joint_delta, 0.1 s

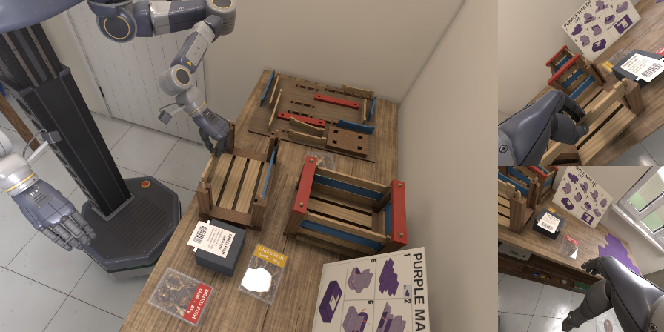R joints 83 28 -77 140 27 -103 18, 357 -235 193, 0 0 -100, 100 0 0, 96, tips 15 -12 123, 21 106 124, 4 106 125, -13 107 122, -28 104 102. L joints 47 88 -104 118 41 -76 91, 466 161 171, 4 0 -100, -98 -18 -4, 3, tips 15 -37 124, 21 -56 126, 4 -54 125, -13 -50 121, -28 -52 110. Torso joints 575. Base. Camera 841 -274 826, -31 54 -78, 82 57 6

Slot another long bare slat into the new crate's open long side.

L497461459482446517512497t499485495i499511496m500501499r500503499l500500500 B500500500
